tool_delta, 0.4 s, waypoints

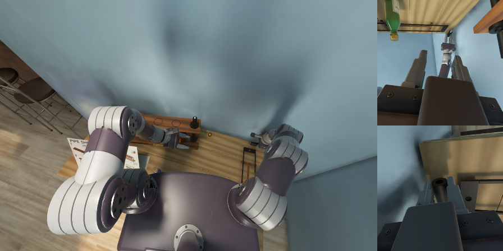R 509 928 432, 5 98 19, -21 20 -96, 26. L -14 670 326, 75 65 10, 10 -26 96, 46. Base. Camera 974, 0 84 54, 100 0 0

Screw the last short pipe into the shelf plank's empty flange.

R385553405489466498487 L473507577517503481500 B500500500
